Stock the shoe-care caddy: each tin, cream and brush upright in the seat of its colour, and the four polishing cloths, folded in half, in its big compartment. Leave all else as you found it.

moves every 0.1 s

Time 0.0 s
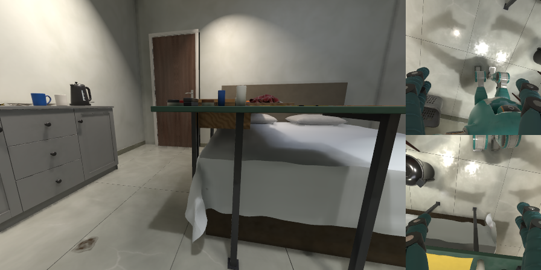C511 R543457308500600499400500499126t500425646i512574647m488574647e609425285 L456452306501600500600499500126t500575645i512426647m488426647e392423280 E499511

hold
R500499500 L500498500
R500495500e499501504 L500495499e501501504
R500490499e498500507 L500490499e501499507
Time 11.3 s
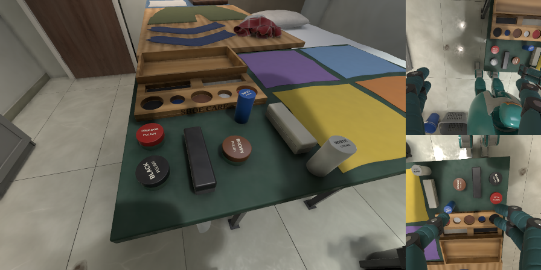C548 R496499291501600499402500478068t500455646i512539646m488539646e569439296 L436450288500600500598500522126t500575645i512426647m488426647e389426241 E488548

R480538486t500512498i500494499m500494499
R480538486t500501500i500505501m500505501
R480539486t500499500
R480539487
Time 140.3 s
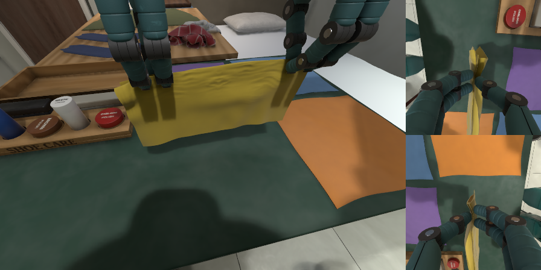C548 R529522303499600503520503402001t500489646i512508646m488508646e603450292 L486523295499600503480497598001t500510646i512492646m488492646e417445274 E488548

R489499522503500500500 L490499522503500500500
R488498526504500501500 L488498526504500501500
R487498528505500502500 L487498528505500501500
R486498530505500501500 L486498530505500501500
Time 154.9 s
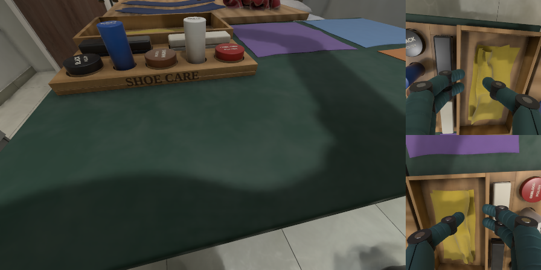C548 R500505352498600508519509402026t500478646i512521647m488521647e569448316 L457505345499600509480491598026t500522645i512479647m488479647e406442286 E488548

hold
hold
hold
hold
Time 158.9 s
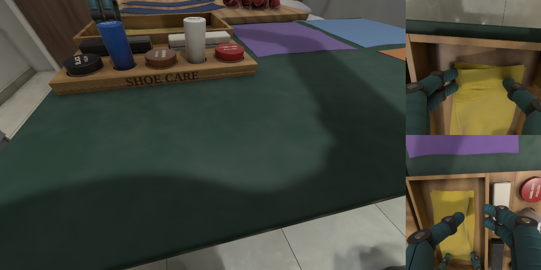C548 R500506352498600508519509402026t500478646i512521647m488521647e569448316 L449526355500600500480500598067t500554646i512469646m488469646e415455290 E488548

hold
hold
hold
L500497500
L500491500
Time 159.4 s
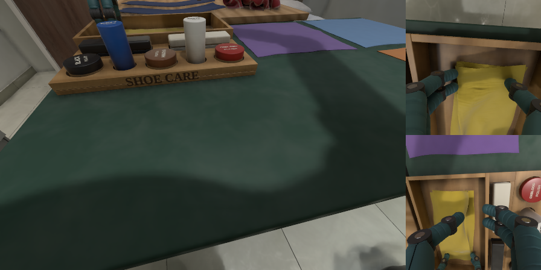C548 R500506352498600508519508402026t500478646i512521647m488521647e569448316 L449525355499600500480500598071t500558646i512469646m488469646e415455290 E488548

L500483500
L500478500
L500480500
L500487500
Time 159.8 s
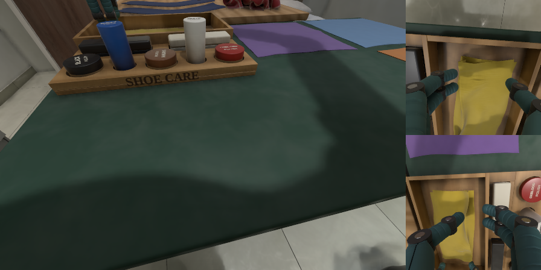C548 R500505352498600508519509402026t500478646i512521647m488521647e569448316 L449517355500600500480500598072t500558645i512469646m488469646e414451290 E488548

L500493500
hold
hold
hold
R503501501499500500500t500492500i500508500m500508500 L504499499t500492500i500482500m500481501
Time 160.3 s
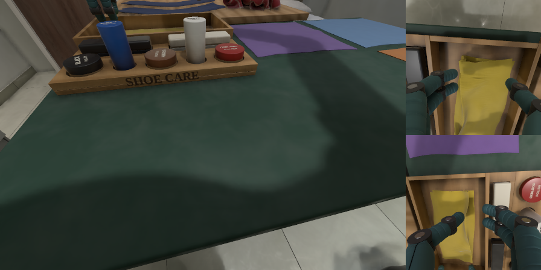C548 R500506352498600508519509402026t500478646i512521647m488521647e569448316 L449516355500600500480500598072t500558645i512469646m488469646e414450290 E488548

R507501503t500483500i500517500m500517500 L509496497t500495500i500479500m500479501
R512501505497500499500t500476500i500524500m500524500 L515493495499501500500t500496500
R516501506496500499500t500476500i500524500m500524500 L520491494m500491499
R519502507496500499500 L524489493499500500500i500497500
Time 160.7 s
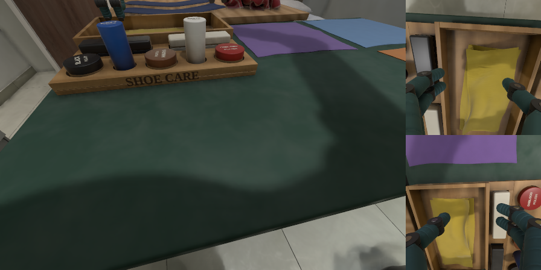C548 R504506353499600504519505402070t500456646i512543647m488543647e571448316 L455513353500600499481501598087t500553646i512449646m488450647e416449291 E488548

R521502508495500499500 L526487492498499500500
R520502508495500499500 L525489492
R516502507496500499500 L520491494499500499500
R512502505 L514493495
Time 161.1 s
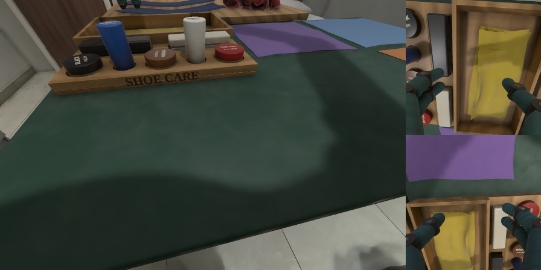C548 R513507356500600497519497402087t500447646i512551647m488551647e574449315 L465508350500600497480503598088t500553646i512448647m488448646e420446292 E488548

R508501503499500499500 L509496496499500500500
L505498498
hold
hold
hold
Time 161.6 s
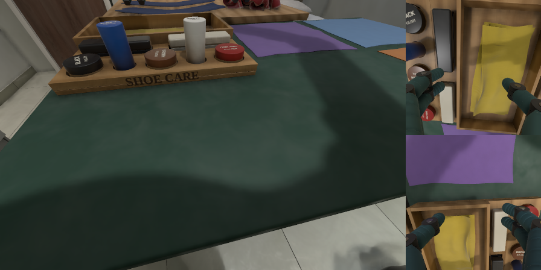C548 R515507357501600497519497402087t500447646i512551647m488551647e575449315 L467507349500600496480504598088t500553646i512448647m488448646e422445292 E488548

B500499500
B500495500
B500491500
B500486500
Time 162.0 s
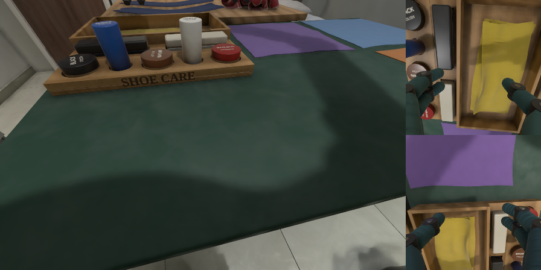C548 R516510357501600497519497402087t500447646i512551647m488551647e576453315 L468510349500600496480504598088t500553646i512448647m488448646e423449292 E488548

B500482500
B500478500
B500474500
B499470500
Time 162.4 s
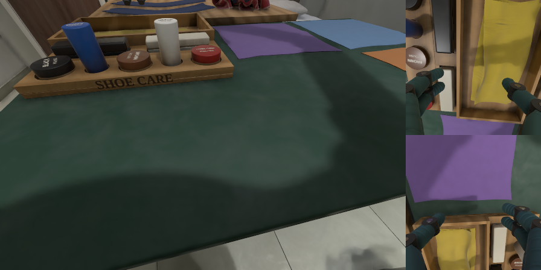C548 R516509357501600497521497402087t500447646i512551647m488551647e576452316 L469510348500600496478504598088t500553646i512448647m488448646e424448290 E488548

B499467499
B500465499
B500464500
B500463500
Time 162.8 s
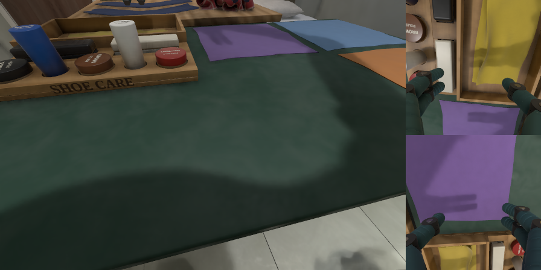C548 R512506356501600497521497402087t500447646i512551647m488551647e573448315 L465506347500600496479504598088t500553646i512448647m488448646e421444289 E488548

B499462500
B499462500
B500463500
B500464499
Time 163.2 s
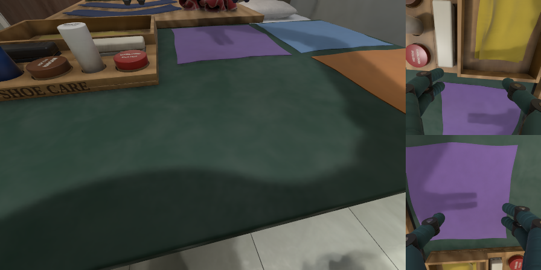C548 R515514356501600497521497402087t500447646i512551647m488551647e575457315 L468515347500600496478504598088t500553646i512448647m488448646e422453289 E488548

B500466499
B500469500
B500472500
B499475500
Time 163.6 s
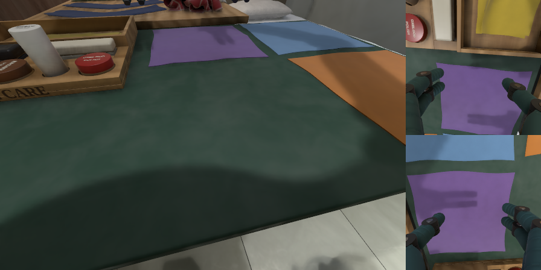C548 R515508357501600497521497402087t500447646i512551647m488551647e576451316 L468509348500600496479504598088t500553646i512448647m488448646e423447290 E488548

B499478500
B500482500
B500487500
B500492500
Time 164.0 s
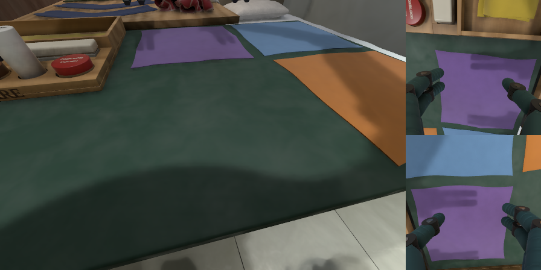C548 R514511359501600497521497402087t500447646i512551647m488551647e574453317 L467511350500600496479504598088t500553646i512448647m488448646e421449292 E488548

hold
hold
hold
E503493
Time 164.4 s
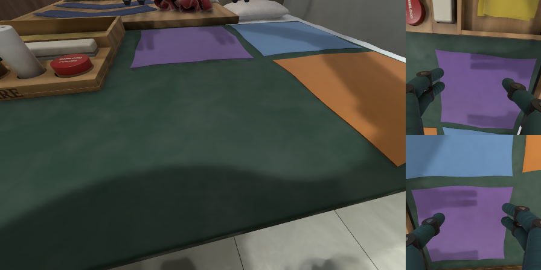C548 R514511359501600497521497402087t500447646i512551647m488551647e575453317 L466511350500600496479504598088t500553646i512448647m488448646e422449292 E488548

E511470
E523438
E533408
E538394
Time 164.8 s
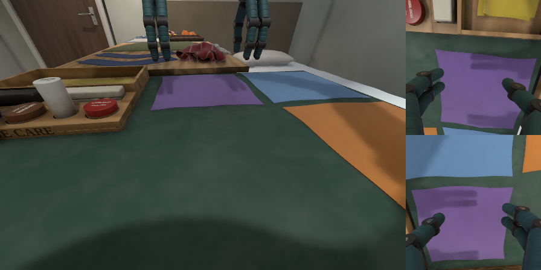C536 R522511353501600497514497401087t500447646i512551647m488551647e580454307 L474511347500600496486504599088t500553646i512448647m488448646e426450293 E494533

E536401
E526428
hold
hold
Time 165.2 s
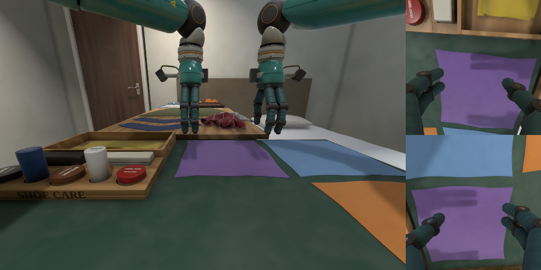C516 R541521348501600497501497400087t500447646i512551647m488551647e592464296 L493522349499600496498504600088t500553646i512448647m488448646e438460301 E500516

hold
hold
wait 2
R500501500 L500501500
R500505500 L501505501
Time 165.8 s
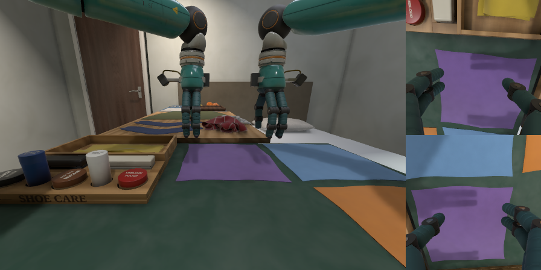C515 R542522348500600497501497400087t500447646i512551647m488551647e593465295 L493522349499600496499504600088t500553646i512448647m488448646e438461301 E500515

R501510500 L501510502
R502517501 L502517503
R502521502 L502521503
R501522502 L502522503
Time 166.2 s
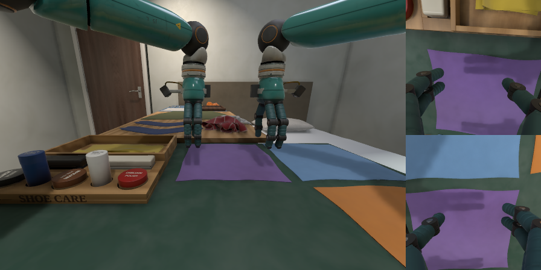C515 R542529348501600497501497400087t500447646i512551647m488551647e593468295 L494529350499600496499504600088t500553646i512448647m488448646e440464302 E500515

R501520501 L502519503
R501518500500499501500 L501518501
R500516500 L501516500500500499500
R500513500500500500500 L500514501
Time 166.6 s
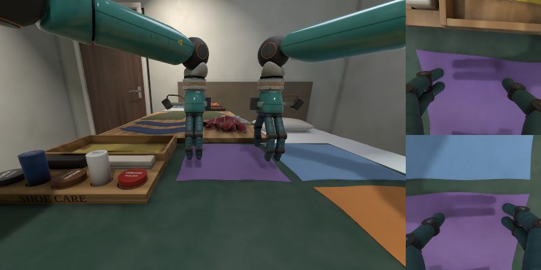C515 R542537348500600497502497400087t500447646i512551647m488551647e593472295 L495537350500600496499504600088t500553646i512448647m488448646e441468302 E500515

R500512500 L499511501
R500509500 L500508500
R500506500 L500506500
R500505500 L500505500
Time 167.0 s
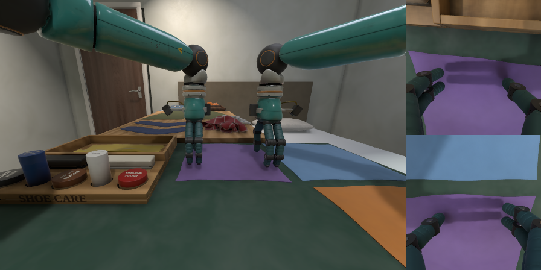C515 R542540348500600497501497400087t500447646i512551647m488551647e593474295 L495540351500600496499504600088t500553646i512448647m488448646e441471302 E500515

R500505500 L500505500
R500505500 L500506500
R500505500 L500505500
hold
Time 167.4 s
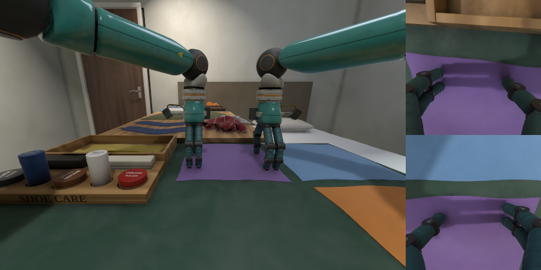C515 R542543348500600497501497400087t500447646i512551647m488551647e593475295 L494543351500600496499504600088t500553646i512448647m488448646e442472302 E500515

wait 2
R500501500 L500501500
R500502500
L500502500
R500503500 L500503500
Rt500499500
hold
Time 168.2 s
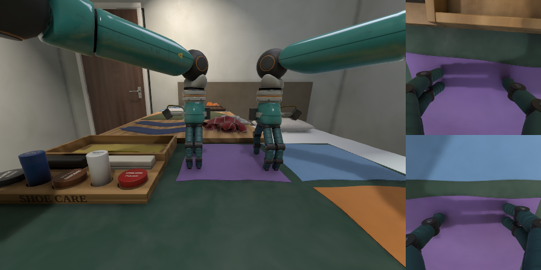C515 R542543349500600498501498400087t500447645i512551647m488551647e593476295 L494543351500600497499503600088t500553645i512448647m488448646e441472302 E500515

hold
Rt500499500
Lt500489500i500510500m500510500
Lt500477500i500518500m500518500
Ri500501500 Lt500482503i500514502m500514502
Lt500484502i500512502m500511502
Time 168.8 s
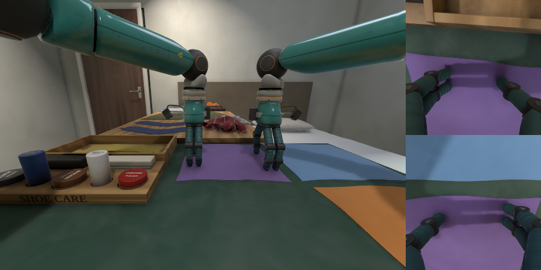C515 R542543348500600498501498400087t500447645i512551647m488551647e593476295 L494543351500600497499503600063t500542646i512461647m488461647e441472302 E500515

Lt500484501i500511501m500511501
Lt500480499i500513500m500513500
Lt500478498i500513500m500513500
Lt500478496i500513499m500513499
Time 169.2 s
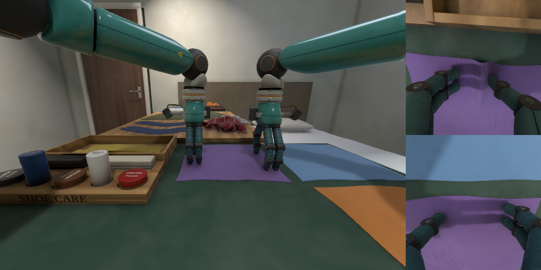C515 R542543348500600498501498400087t500447645i512552647m488551647e593476295 L494543351500600498499502600037t500528648i512474648m488474648e441472302 E500515

Lt500480496i500513499m500513499
Lt500482497i500513498m500513498
Lt500485498i500513498m500513498
Lt500496500i500513497
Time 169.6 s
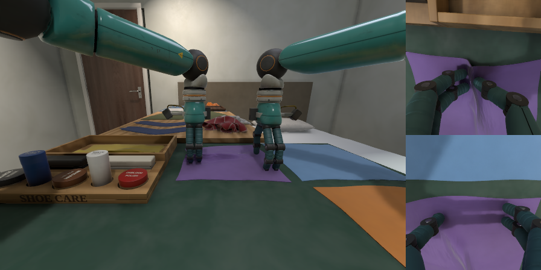C515 R542543349500600498501498400088t500447645i512552647m488551647e593476295 L495543350500600496499504600003t500507644i512484648m488489647e442472302 E500515

Lt500502501
hold
hold
hold
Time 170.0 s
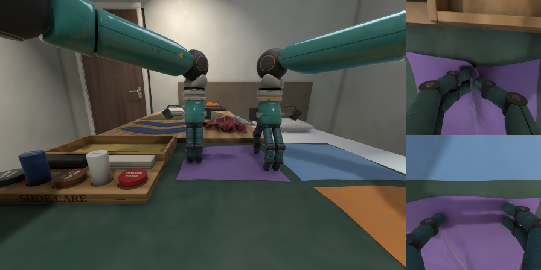C515 R542543349500600498501498400088t500447645i512552647m488551647e593476295 L495543350500600496499504600001t500509645i512489647m488491647e442472302 E500515

hold
Rt500513500i500489500m500490500
Rt500523501i500482500m500482500
Rt500518502i500486501m500485501
Rt500516502i500488501m500488501
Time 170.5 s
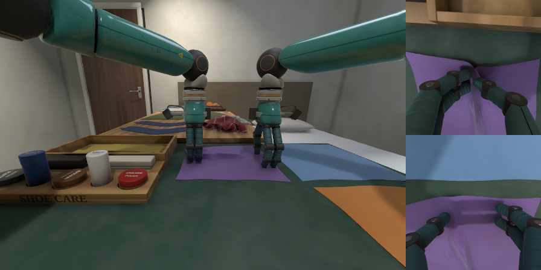C515 R542543349500600498501498400068t500456646i512541647m488540647e593475295 L495543350500600496499504600001t500509645i512490647m488491647e442472302 E500515

Rt500517501i500489501m500489501
Rt500518500i500488500m500488500
Rt500520499i500488500m500488500
Rt500519498i500488499m500487499
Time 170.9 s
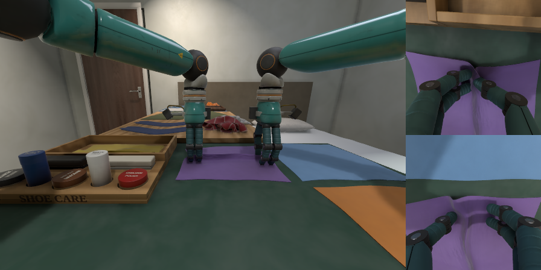C515 R542542349500600499501499400041t500467648i512526648m488525648e593475295 L495543350500600496499504600001t500509645i512490647m488491647e442472302 E500515

Rt500519498i500488499m500487499
Rt500519497i500488499m500487498
Ri500488499m500488498
Rt500511498i500490498
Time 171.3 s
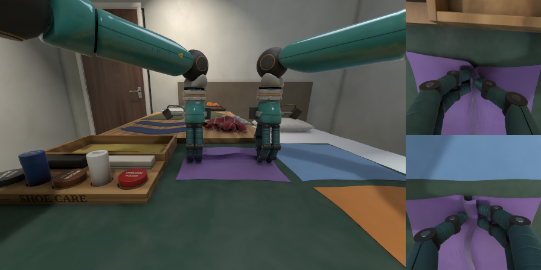C515 R542542349500600498501498400014t500482647i512514647m488512647e593475295 L495543350500600496499504600001t500509645i512490647m488491647e442472302 E500515

hold
hold
hold
R500503498 L500501501
R500502498 L500500501
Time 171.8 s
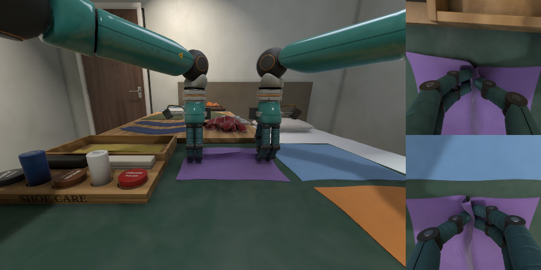C515 R542542349500600498501498400002t500487647i512507645m488506646e593475295 L495543350500600496499504600001t500509645i512490646m488491647e442472302 E500515

R500501498 L500499501
R500500499 L499499501
L499499501
hold
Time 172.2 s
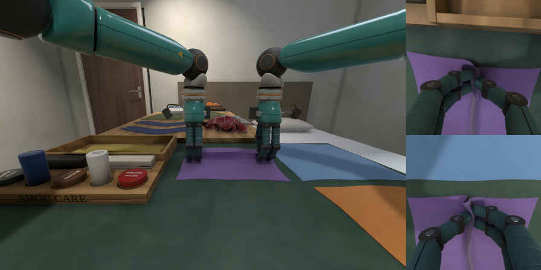C515 R542542348500600497501497400000t500489646i512507645m488506646e593475295 L494543351500600496499504600000t500509645i512492646m488492646e441472302 E500515

R500500500
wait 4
R500496500 L500496500
R501492500 L500492500
R501489500 L500488500
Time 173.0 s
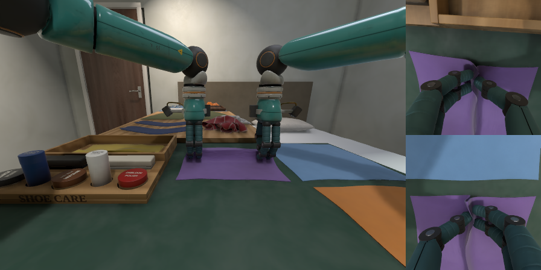C515 R542540348500600497501497400000t500490646i512506645m488506646e593474295 L494541351500600496499504600000t500509645i512492646m488492646e441471302 E500515

R501488499e501490500 L499488499
R501487500 L499487500
R500485500 L499485500
R500484500500500500500 L500483500501500500500
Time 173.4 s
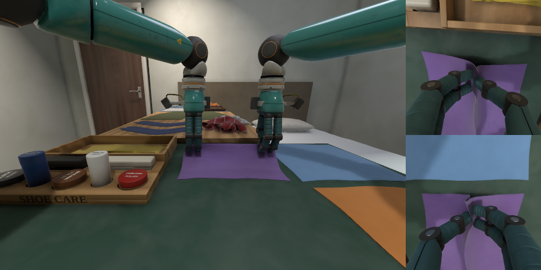C515 R541536348500600497500497400000t500490646i512506645m488506646e591471294 L493536351500600496500504600000t500509645i512492646m488492646e438468302 E500515

R500480500501500500500 L500480500
R500479499 L500479500501500500500
R500478499501500500500 L500478500
R500477500501500500500 L500478499501500500500
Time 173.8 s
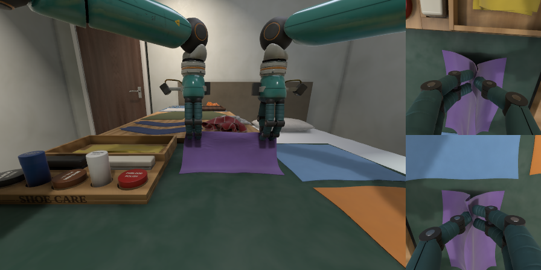C515 R543528348500600498501498400000t500490646i512506645m488506646e594467295 L494527351500600498499502600000t500509645i512492646m488492646e439463301 E500515

R500477500501500500500 L500478500
R500478500501500500500 L500477500502500501500
R500478501502500500500 L500477501
R500478503504500500500 L500478503504500500500
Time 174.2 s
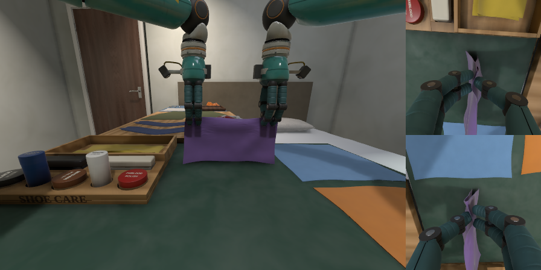C515 R543518348500600500501500400000t500490646i512506645m488506646e595463294 L494517351500600500499500600000t500509645i512492646m488492646e439457301 E500515

R500479506505500500500 L499480505505500500500
R500481507505500500500e501487498 L500481506505500500500
R500484506505500500500 L500484506505500500500
R500488504504500500500 L500488505504500500500
